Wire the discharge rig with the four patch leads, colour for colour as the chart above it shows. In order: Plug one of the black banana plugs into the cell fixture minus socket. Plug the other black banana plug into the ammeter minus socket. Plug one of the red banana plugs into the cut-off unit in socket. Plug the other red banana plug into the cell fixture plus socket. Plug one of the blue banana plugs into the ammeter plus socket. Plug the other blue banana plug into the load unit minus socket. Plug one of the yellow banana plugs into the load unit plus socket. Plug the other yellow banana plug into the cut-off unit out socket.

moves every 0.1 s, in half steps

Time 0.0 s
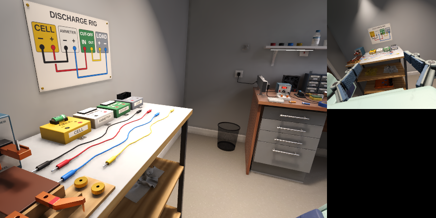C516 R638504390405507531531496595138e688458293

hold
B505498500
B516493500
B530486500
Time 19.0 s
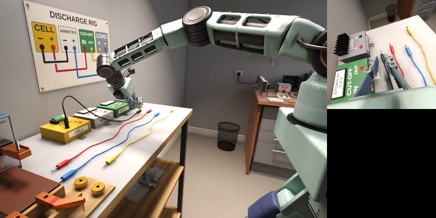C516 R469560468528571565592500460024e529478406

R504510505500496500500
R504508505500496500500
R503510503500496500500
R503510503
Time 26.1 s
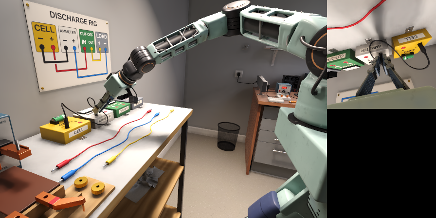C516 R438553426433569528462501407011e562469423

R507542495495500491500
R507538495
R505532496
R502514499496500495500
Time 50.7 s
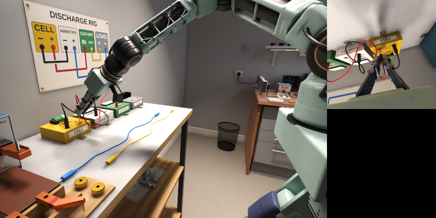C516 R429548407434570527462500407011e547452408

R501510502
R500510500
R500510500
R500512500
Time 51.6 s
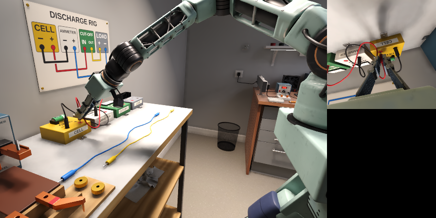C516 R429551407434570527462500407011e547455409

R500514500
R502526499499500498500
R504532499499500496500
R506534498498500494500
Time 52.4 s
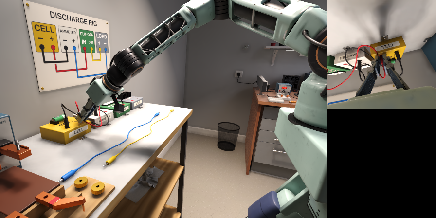C516 R430554407433569527462500407011e546458411

R504514499497500492500
R500498500499500496500
R500494500
hold
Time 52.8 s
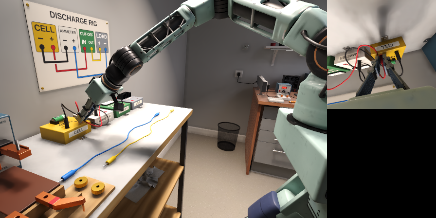C516 R429554407435571526462500407011e546457410

R500494500
hold
R500500500500500500500
hold
hold
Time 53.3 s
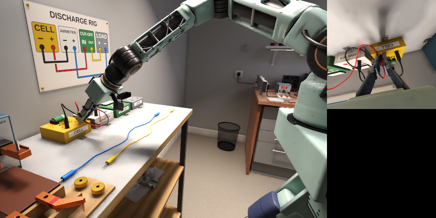C516 R429554407435571526462500407011e546457410

hold
R500500500500500500519
hold
R502500499
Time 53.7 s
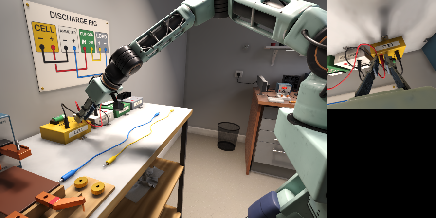C516 R429554407435571526462500407027e546456410

hold
hold
R509492495501500502500
R519480489
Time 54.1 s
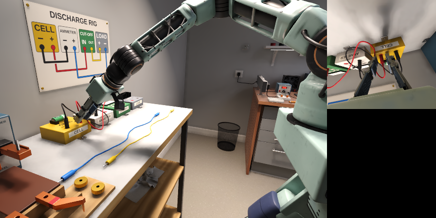C516 R431553406434571526462500407030e547456410

R535466479493506498500
R543460466483514493500e526444478
R544462455471522489500
R540466446461530484500
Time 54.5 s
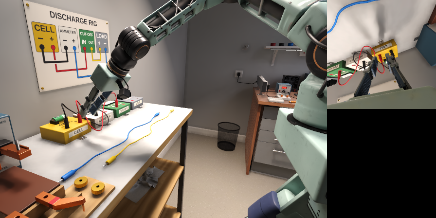C516 R440545398442578523451488414030e552446407

R533474444455534480500
R527480444453536481500
R521488444453536481500
R517492445453534481500
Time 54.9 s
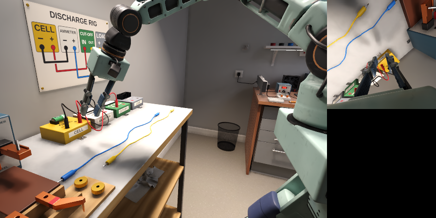C516 R446541386458591507427471438030e553444406

R511496447452534483500
R510500450452536483500
R508504451454534482500
R504508452455534482500
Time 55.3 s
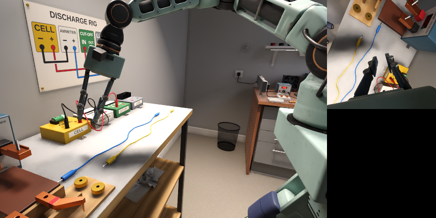C516 R448541377468594486412465467030e551451410

R502512453454534482500
R503518454454534482500
R501522455454534482500
R499526456455534482500
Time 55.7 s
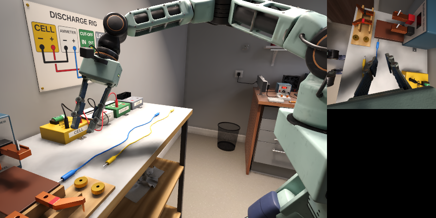C516 R449544366474589461404473503030e549461414

R499534456455534482500
R497540455454534482500e498556520
R494544460459532485500e495538510
R492544465466528487500e491528503
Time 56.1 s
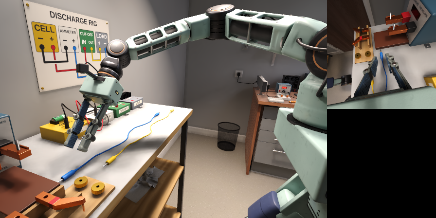C516 R448554356472574438407495536030e548472418

R493542473480516492500e484520497
R493538479493506498500e483516495
R495526487e488508496
R500514494500500500500
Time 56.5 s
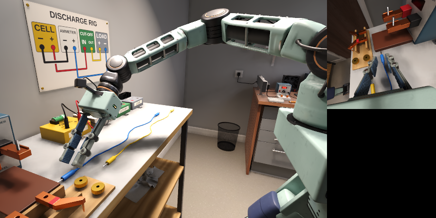C516 R446561352471570435409500541030e545476417

R499506498
hold
hold
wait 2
R500502500500500500494
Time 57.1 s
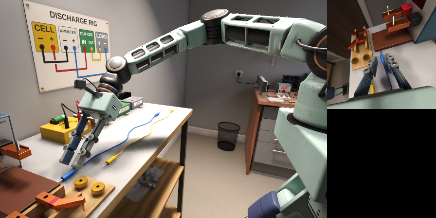C516 R446561351471571435409500541030e544476417

R499506498
R499510496
R499510496500502500500
R499510496
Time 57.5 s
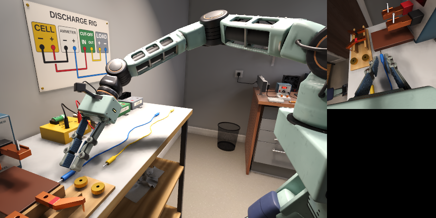C516 R446563351471571436409500542024e544477417

R498510494
R498510494
R499510496
R499510496
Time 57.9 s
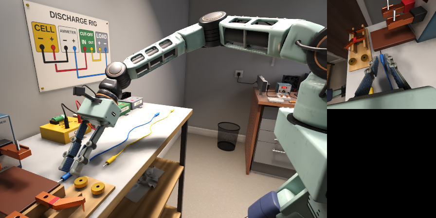C516 R446565350470570435409500542024e543479417

R497510497
R497512497
R499512496
R500500500
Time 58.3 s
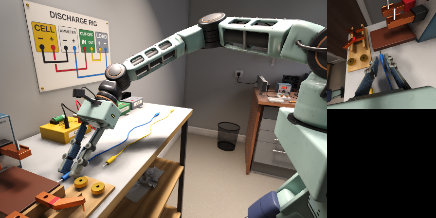C516 R445566349470570435409500542024e542480416

hold
hold
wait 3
R501500502500500500476
hold
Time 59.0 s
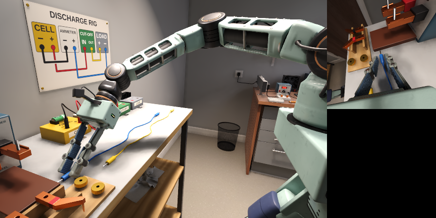C516 R445566349470570436409500542024e542479416

hold
hold
hold
hold
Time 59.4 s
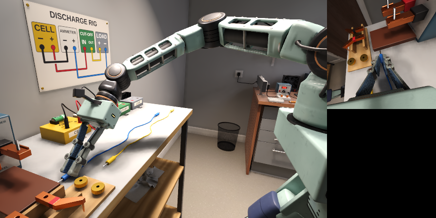C516 R445566350470570436409500542011e542479417

hold
hold
R501484502
R500466506503498501500
